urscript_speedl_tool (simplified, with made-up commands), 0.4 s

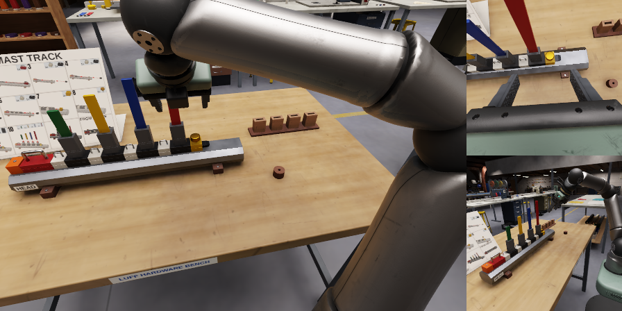R -104 223 418, -11 79 60, 98 0 18, 80. Base. Head -10 41. Camera 1329, 0 66 76, 100 0 0

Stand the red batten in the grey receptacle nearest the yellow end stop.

halt
